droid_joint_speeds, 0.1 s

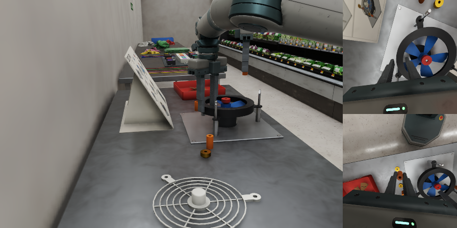R joints 119 45 -104 116 -69 88 65, 520 -221 994, 0 0 -100, -5 100 0, 20. L joints 107 19 -106 92 -75 79 28, 627 54 904, 1 0 -100, -65 -76 -1, 40. Torso joints 592. Camera 469 959 1189, 29 -90 -32, -96 -29 -3

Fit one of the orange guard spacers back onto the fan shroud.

[0.01, -0.11, 0.03, 0.04, 0.04, -0.03, 0.14, 1.00, 0.07, 0.01, 0.04, -0.02, 0.07, 0.08, -0.03, 0.69, 0.001]
